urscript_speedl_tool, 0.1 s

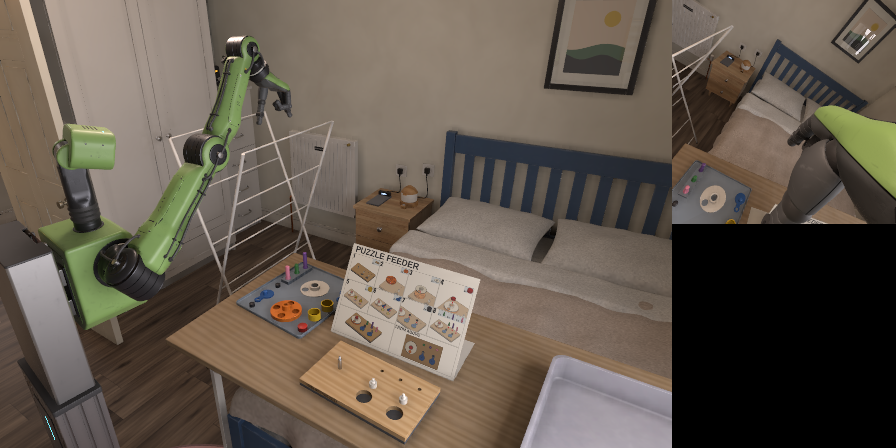R -184 312 1364, 0 100 0, 68 0 74, 72, tips 15 -12 123, 16 105 124, 6 44 79, -10 40 71. Base. Camera 995, -1 44 90, 100 2 0

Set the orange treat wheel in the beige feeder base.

speedl(in_tool([0.000, 0.000, 0.000, 0.00, 0.00, 0.00]), a=5)
rq_move(65)
set_thumb([0.000, 0.000, 0.000])
set_index([0.000, 0.000, 0.000])
set_middle([0.001, 0.008, -0.011])
set_ring([-0.003, 0.007, -0.038])
set_base([0.000, 0.000, 0.00])
